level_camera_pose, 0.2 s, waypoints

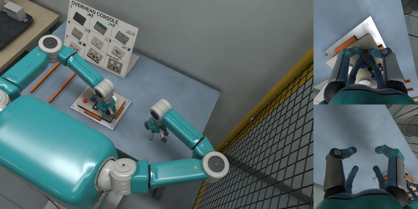R 115 1056 459, 0 100 0, -89 0 46, 59, tips 0 -36 123, 37 0 123, 0 36 123, -36 0 123. L -122 1112 579, 0 100 1, -27 1 -96, 21, tips 0 17 123, 17 0 123, 0 -17 123, -17 0 123. Base. Camera 1166, 10 86 49, 99 -12 0
R529764365500600500411500546059t500500500i500500500m500500500r500500500 L469778395500600501473501404021t500500500i500500500m500500500r500500500 B500500500

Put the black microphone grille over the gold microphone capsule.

R529764365499600500411500546060 L469780395500600500473500404007t500487493i480500489m500519489r519500489
